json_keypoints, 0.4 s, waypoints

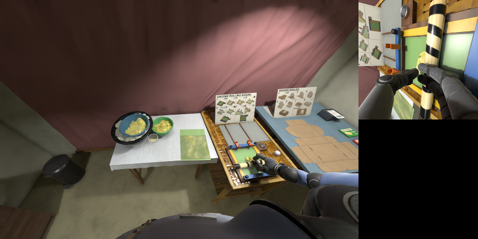R 441 -637 89, 67 0 -75, -75 0 -67, 0, tips 0 -10 176, 15 8 178, -15 9 178. Base. Camera 131 -23 938, 69 -10 -72, -16 -99 -1
{"arm": {"points": [360.7, -636.8, 178.9, 448.0, -637.4, 95.9, 433.1, -637.3, 82.6], "thumb": [0.0, -9.9, 176.3], "index": [15.2, 8.1, 177.9], "middle": [-15.2, 9.0, 177.8]}, "base": [0.0, 0.0, 0.000]}

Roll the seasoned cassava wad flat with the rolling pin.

{"arm": {"points": [365.2, -636.2, 161.2, 456.3, -637.1, 82.5, 442.1, -637.1, 68.5], "thumb": [0.0, 9.9, 166.1], "index": [15.2, -7.2, 170.4], "middle": [-15.2, -6.2, 170.9]}, "base": [0.0, 0.0, -0.001]}
